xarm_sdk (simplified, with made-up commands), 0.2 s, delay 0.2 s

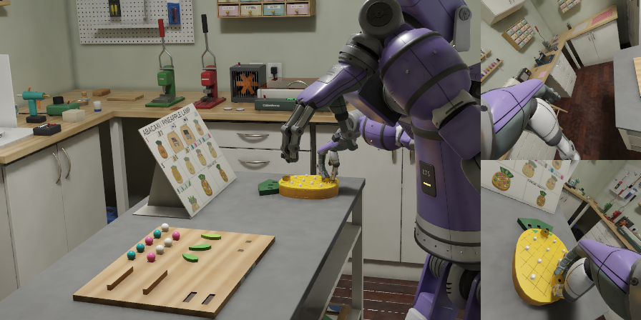R -93 -698 917, 0 -2 -100, 25 -97 2, 16, tips 14 30 124, 24 60 125, 6 62 125, -10 43 56. L 427 235 1281, 0 0 -100, -100 0 0, 96, tips 15 12 123, 21 -106 124, 4 -106 125, -13 -107 122. Base. Camera 954 1235 1569, -35 -90 -26, -93 37 -4
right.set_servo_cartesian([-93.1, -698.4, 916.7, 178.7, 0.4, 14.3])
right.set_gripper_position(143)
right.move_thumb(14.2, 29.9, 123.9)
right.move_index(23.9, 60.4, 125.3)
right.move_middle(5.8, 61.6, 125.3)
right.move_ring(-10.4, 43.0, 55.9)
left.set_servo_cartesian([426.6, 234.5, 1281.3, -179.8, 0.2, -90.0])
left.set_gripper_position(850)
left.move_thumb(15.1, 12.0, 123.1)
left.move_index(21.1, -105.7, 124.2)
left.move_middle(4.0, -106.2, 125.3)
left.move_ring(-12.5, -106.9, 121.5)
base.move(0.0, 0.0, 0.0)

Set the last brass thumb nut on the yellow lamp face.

right.set_servo_cartesian([-92.4, -699.7, 916.5, 178.9, -0.7, -36.8])
right.set_gripper_position(13)
right.move_thumb(18.0, 48.4, 118.4)
right.move_index(22.3, 52.8, 122.5)
right.move_middle(5.4, 51.3, 120.8)
right.move_ring(-10.3, 42.3, 56.5)
left.set_servo_cartesian([426.8, 234.4, 1281.3, -179.8, 0.2, -90.0])
base.move(0.1, 0.1, 0.0)
